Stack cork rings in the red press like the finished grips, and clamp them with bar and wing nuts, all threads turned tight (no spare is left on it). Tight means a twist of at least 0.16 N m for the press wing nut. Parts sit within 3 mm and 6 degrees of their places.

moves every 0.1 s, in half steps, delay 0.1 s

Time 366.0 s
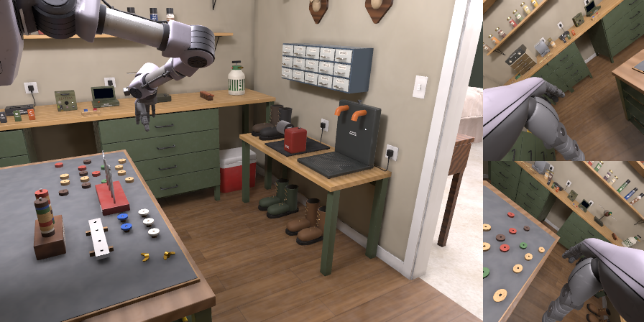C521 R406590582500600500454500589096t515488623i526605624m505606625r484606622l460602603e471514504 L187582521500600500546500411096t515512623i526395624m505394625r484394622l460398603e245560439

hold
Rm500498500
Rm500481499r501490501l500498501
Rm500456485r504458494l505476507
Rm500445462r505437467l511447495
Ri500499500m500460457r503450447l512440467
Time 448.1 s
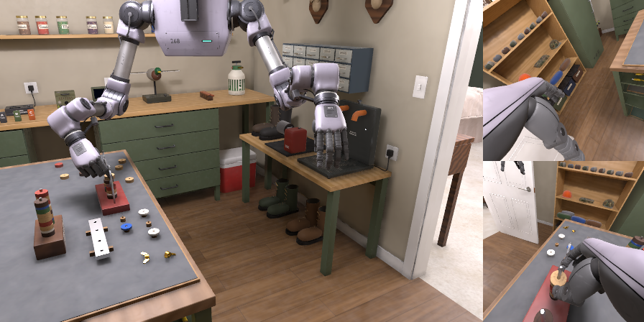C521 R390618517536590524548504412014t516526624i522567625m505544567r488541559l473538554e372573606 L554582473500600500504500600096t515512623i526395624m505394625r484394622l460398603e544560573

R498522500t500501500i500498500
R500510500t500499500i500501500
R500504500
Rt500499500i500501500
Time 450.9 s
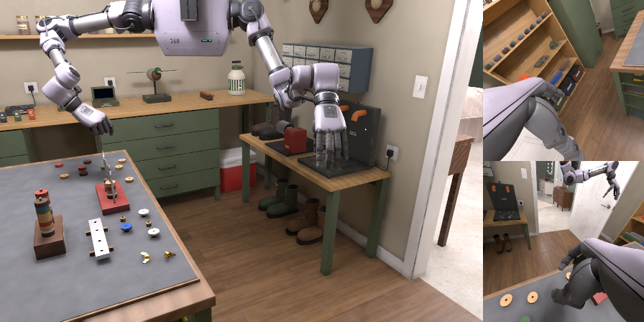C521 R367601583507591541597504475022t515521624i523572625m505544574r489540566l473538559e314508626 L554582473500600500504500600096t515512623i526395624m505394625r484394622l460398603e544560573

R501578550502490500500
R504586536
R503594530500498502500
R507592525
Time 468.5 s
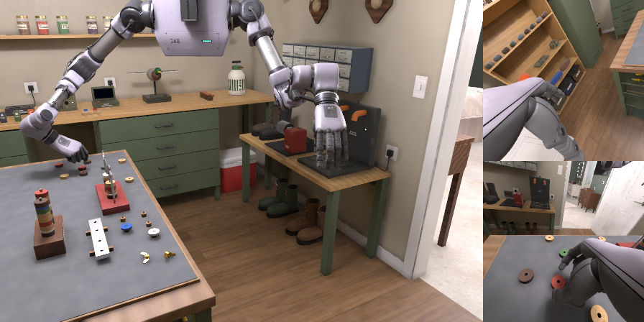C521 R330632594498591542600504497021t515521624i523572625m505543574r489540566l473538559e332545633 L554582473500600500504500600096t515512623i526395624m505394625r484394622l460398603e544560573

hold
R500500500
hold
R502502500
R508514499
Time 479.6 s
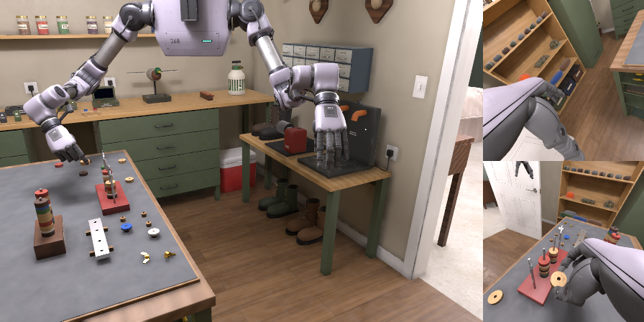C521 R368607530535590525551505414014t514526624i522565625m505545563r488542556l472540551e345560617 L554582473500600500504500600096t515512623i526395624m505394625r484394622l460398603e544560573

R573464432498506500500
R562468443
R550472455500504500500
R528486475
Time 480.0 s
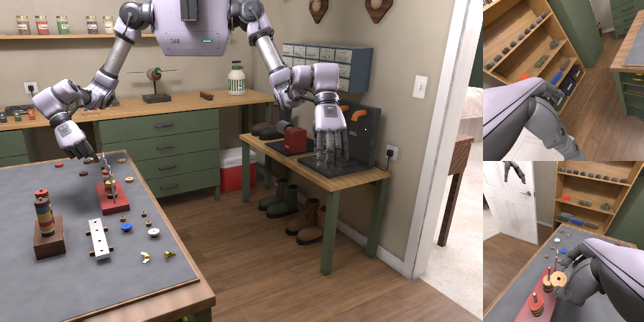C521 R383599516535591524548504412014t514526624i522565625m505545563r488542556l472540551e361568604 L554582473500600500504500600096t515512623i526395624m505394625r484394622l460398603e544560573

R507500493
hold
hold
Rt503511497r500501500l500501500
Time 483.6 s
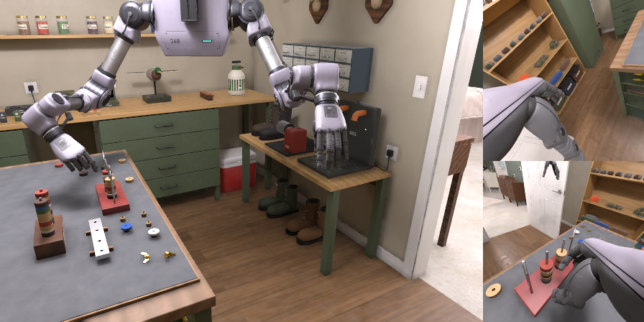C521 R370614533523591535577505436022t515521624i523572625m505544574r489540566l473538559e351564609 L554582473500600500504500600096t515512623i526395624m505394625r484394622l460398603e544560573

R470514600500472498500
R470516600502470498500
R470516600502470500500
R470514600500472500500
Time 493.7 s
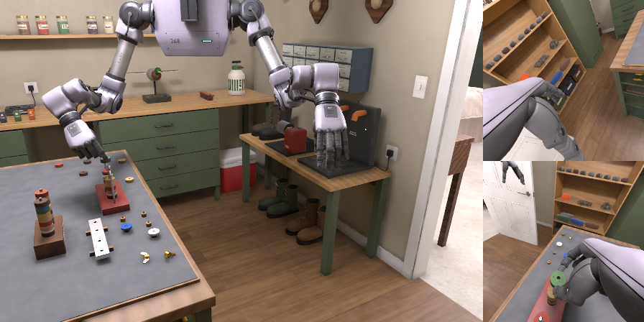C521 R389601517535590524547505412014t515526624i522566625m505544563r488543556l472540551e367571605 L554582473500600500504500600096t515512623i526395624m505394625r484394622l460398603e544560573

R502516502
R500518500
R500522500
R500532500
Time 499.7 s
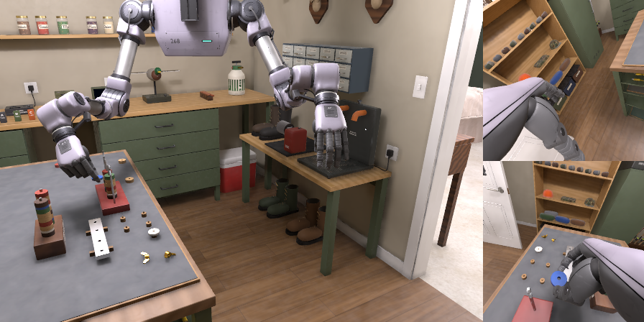C521 R387605498537591518536504407014t515526624i522566626m505545563r488543556l472540551e374570590 L554582473500600500504500600096t515512623i526395624m505394625r484394622l460398603e544560573

R452468583502478498500
R487476568502484498500
R522486552502490498500
R527496527
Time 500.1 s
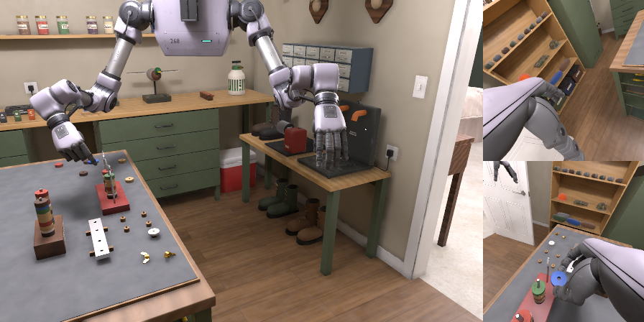C521 R384600513535591523547504412014t515526624i522566626m505545563r488543556l472540551e363569602 L554583473500600500504500600096t515512623i526395624m505394625r484394622l460398603e544560573

R509502507
hold
hold
hold
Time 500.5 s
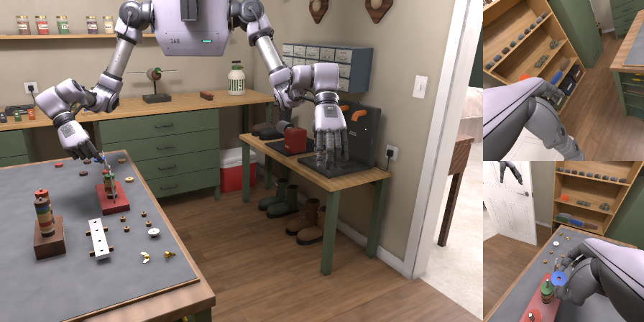C521 R385600514536590523547504412014t515526624i522566626m505545563r488543556l472540551e363569603 L554582473500600500504500600096t515512623i526395624m505394625r484394622l460398603e544560573

R513504509
R526506515
R526510515
R515512508
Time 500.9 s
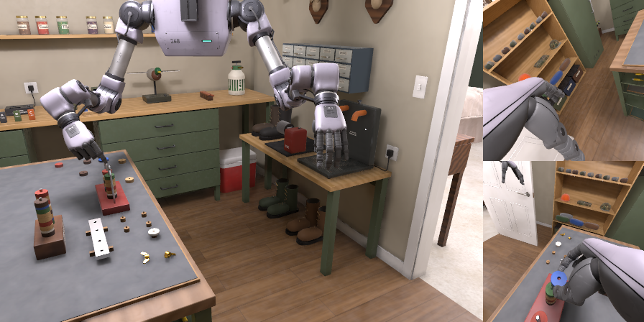C521 R389601517536590523547504412014t515526624i522566626m505545563r488543556l472540551e366571605 L554582473500600500504500600096t515512623i526395624m505394625r484394622l460398603e544560573

R506516503
R504518502
R500518500
R500520500
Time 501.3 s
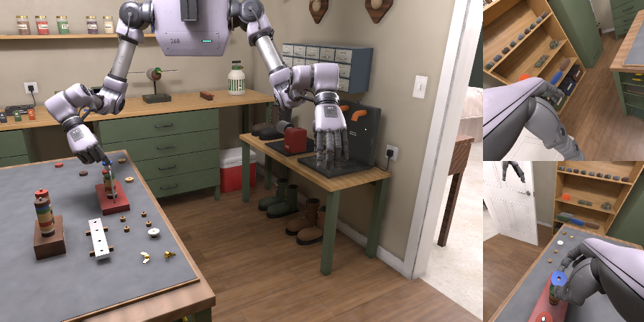C521 R390605517536590523547504412014t515526624i522566626m505545563r488543556l472540551e368572606 L554582473500600500504500600096t515512623i526395624m505394625r484394622l460398603e544560573

R500536500
R500548500t502508498i499492498
R500536500t501503499i500497499
R500516500t500499500i500501500
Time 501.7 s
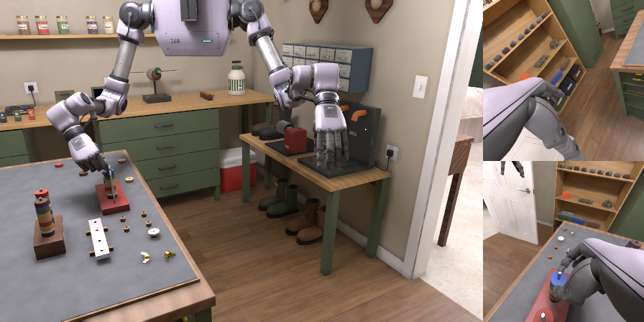C521 R390613517536590524547504412014t515526624i522566626m505545563r488543556l472540551e371573606 L554582473500600500504500600096t515512623i526395624m505394625r484394622l460398603e544560573

hold
Rt500499500
Rt500499500i500501500
Rt500497500i500503500
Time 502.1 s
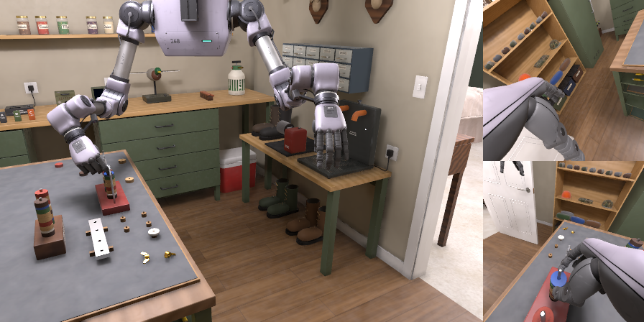C521 R390613517536590523547504412017t515524624i522568626m505545563r488543556l472540551e371573606 L554582473500600500504500600096t515512623i526395624m505394625r484394622l460398603e544560573

Rt500496500i500505500m500499503r500499503l500499502
Rt500497500m500499507r500498506l500499504
R498496500i500502500m500499509r500498507l500499505
R489474495500504500500r500499506l500499505
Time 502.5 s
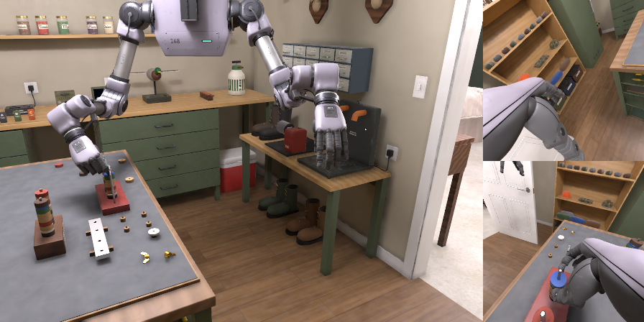C521 R390613517536590523547504412022t515521624i523572626m505543569r489541561l473539555e371573606 L554582473500600500504500600096t515512623i526395624m505394625r484394622l460398603e544560573

R479446494500508500500m500500504r500500504l500499504
R472424505500514500500m500500503
R474418525500518500500r500500502
R486442560500518500500l500500501
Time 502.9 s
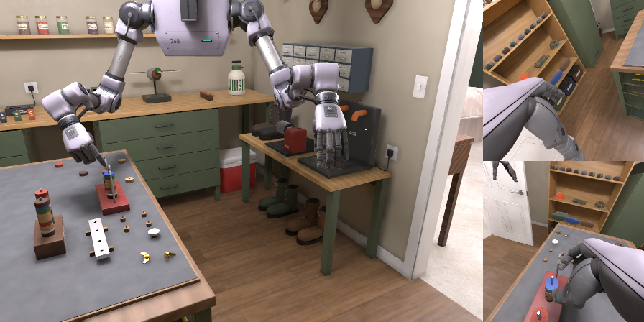C521 R385598518537591520538504408022t515521624i523572626m505543574r489540565l473538559e360569610 L554582473500600500504500600096t515512623i526395624m505394625r484394622l460398603e544560573

R502472592500518500500
R511492607502516500500
R513500609500514498500
R513504607500514498500
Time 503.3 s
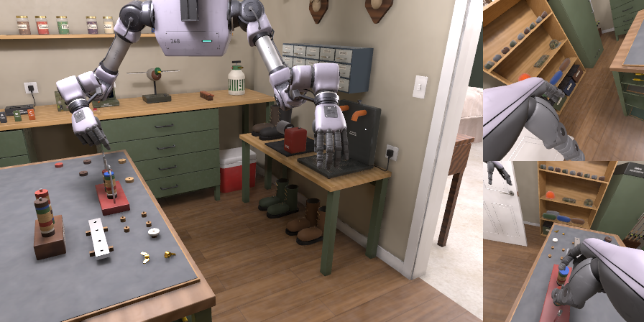C521 R386594539539591515526504404022t515521624i523572626m505543574r489540566l473538560e346558636 L554582473500600500504500600096t515512623i526395624m505394625r484394622l460398603e544560573

R515510609502514498500
R515528601500516498500
R513550589500518500500
R509576565500520500500
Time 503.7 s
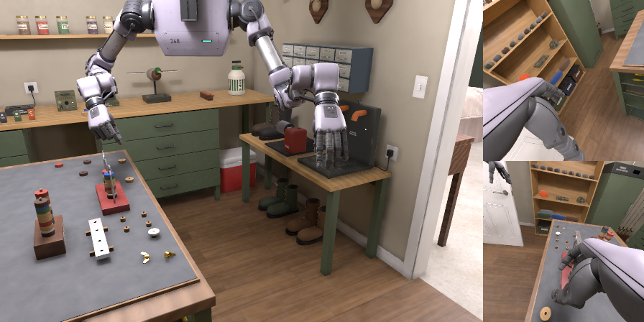C521 R389600561541591510514504401022t515521624i523572626m505543574r489540566l473538560e345546659 L554583473500600500504500600096t515512623i526395624m505394625r484394622l460398603e544560573

R506596538500518500500
R502604518502516500500
R501604506502514500500
R500586502500512500500
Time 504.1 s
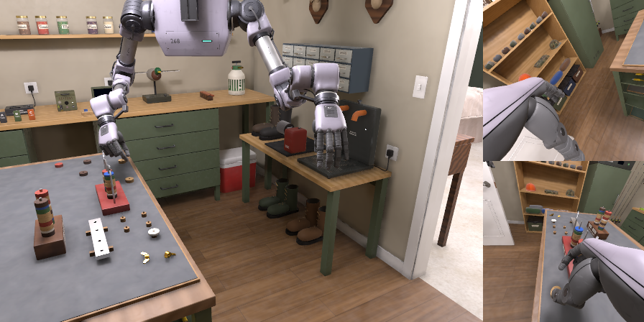C521 R390622566543590505502505400022t515521624i523572626m505543574r489540566l473538560e368556667 L554582473500600500504500600096t515512623i526395624m505394625r484394622l460398603e544560573

R500566500500510500500
R500538500
R500514498500502502500
R498504500
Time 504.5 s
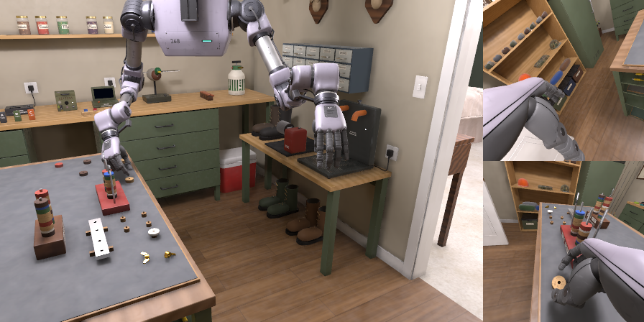C521 R390632566543590503497504400022t515521624i523572626m505543574r489540566l473538560e375560665 L554582473500600500504500600096t515512623i526395624m505394625r484394622l460398603e544560573

hold
hold
hold
R499514494
R499528488
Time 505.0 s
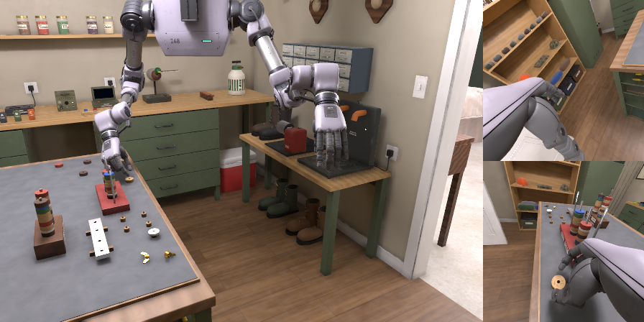C521 R390632566542590503497505400022t515521624i523572626m505543574r489540566l473538560e375561665 L554582473500600500504500600096t515512623i526395624m505394625r484394622l460398603e544560573

R501530488
R499526494t500502500i500498500
R500518500t500505500i499495500
R500512500i499494500
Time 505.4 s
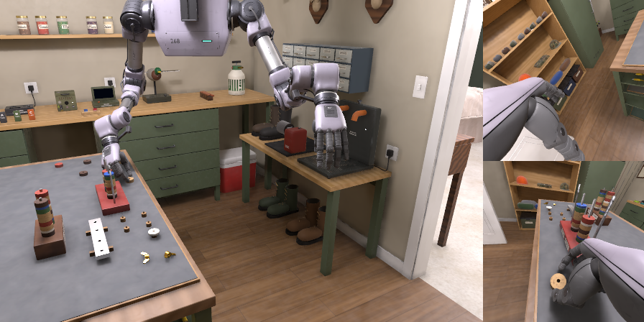C521 R390638564543590503497505400020t515522624i523571626m505543574r489540566l473538560e377563662 L554582473500600500504500600096t515512623i526395624m505394625r484394622l460398603e544560573

Rt500504500i499494500
Rt500504500i499495500
Ri500496499r500500499
Rt501508498i500493497m500500497r500500497l500500497
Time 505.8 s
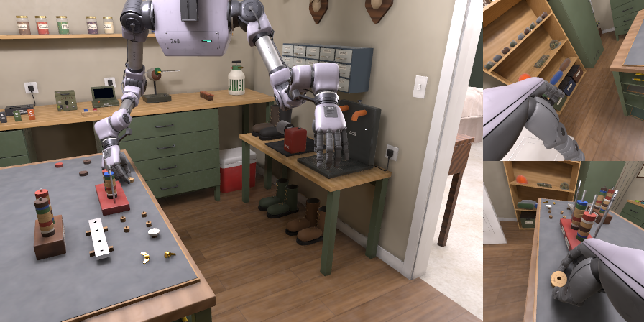C521 R390639564543590503497504400015t515525625i522566626m505543574r489540566l473538560e378564662 L554582473500600500504500600096t515512623i526395624m505394625r484394622l460398603e544560573

R500500500t501505498i500495498
R500492500t500507499i499494499m500500497r500500497
R496484500m500500497r500500497l500500498
R470480503t501506499m500500497l500500498
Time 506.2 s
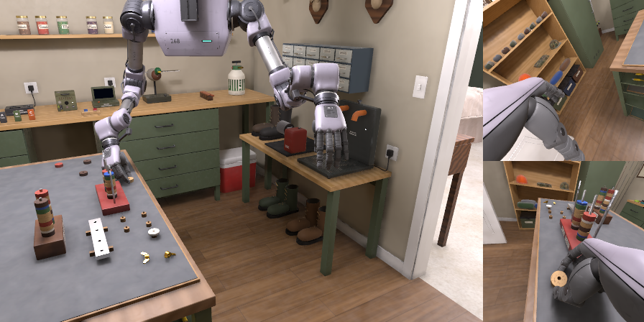C521 R390638564543590503497505400014t514526624i522566626m505543571r489540563l473538557e377563662 L554582473500600500504500600096t515512623i526395624m505394625r484394622l460398603e544560573

R442476502498498500500
R419466494498496500500m500501498r500501498l500501499
R412456485500494500500
R429444459500486500500
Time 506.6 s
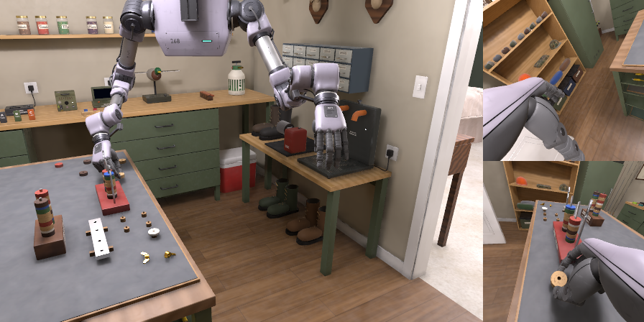C521 R376632564542591503499504400014t514526624i522566626m505544568r488541560l473538555e353552660 L554582473500600500504500600096t515512623i526395624m505394625r484394622l460398603e544560573

R459436436500476500500
R488432419500470500500
R501432411500468500500
R509434409500468500500
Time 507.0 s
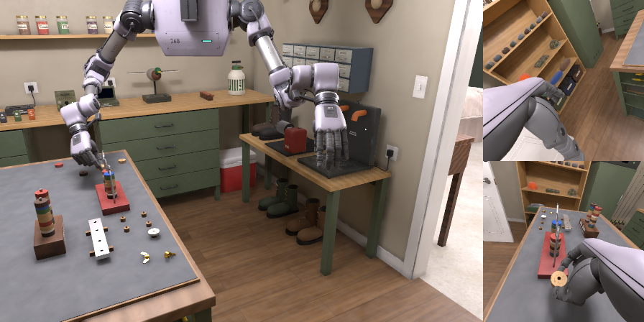C521 R369618550541591511517504402014t514526624i522566626m505544567r488541559l473539555e338549643 L554583473500600500504500600096t515512623i526395624m505394625r484394622l460398603e544560573

R511434410500468500500
R513434412500468500500
R516438420500470500500t502506499l500500499
R533452452500480500500i499493498
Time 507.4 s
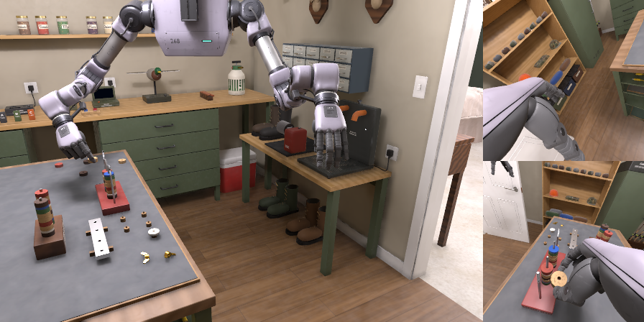C521 R371604531537591520540504408014t514526624i522566626m505544567r488541559l473539555e342557621 L554582473500600500504500600096t515512623i526395624m505394625r484394622l460398603e544560573

R547470487500488500500
R535490506
R512500503
hold
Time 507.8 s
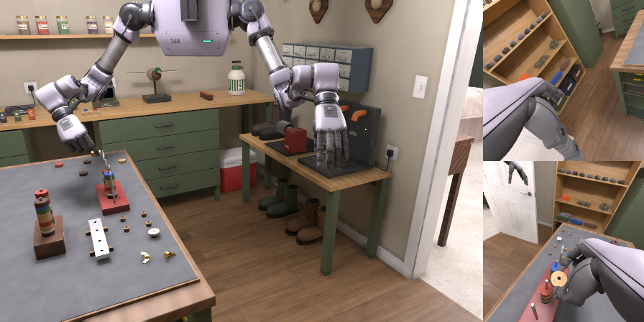C521 R378598528535591523547504412014t515525624i522566626m505544567r488541559l473539554e347561618 L554582473500600500504500600096t515512623i526395624m505394625r484394622l460398603e544560573

hold
R500502500
hold
hold
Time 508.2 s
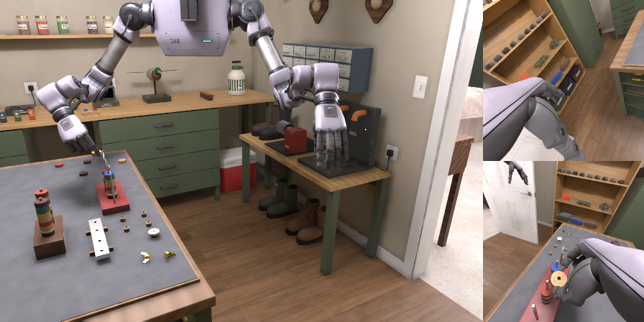C521 R378599528535591523547504412014t515525624i522566626m505544567r488541559l473539554e347562618 L554582473500600500504500600096t515512623i526395624m505394625r484394622l460398603e544560573

R513502507
R526504513
R526508513
R515512510
